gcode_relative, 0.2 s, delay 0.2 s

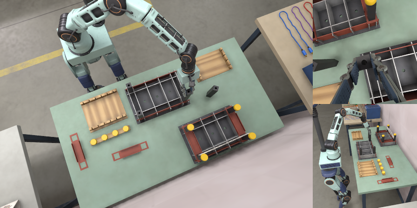R 522 454 1020, 37 0 -93, -1 -100 -1, 29. Base. Camera 723 160 2031, -20 10 -98, 38 92 2

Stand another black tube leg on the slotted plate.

G91 G1 X0.4 Y0.0 Z-5.5 A0.0 B0.0 C0.0 S0.0
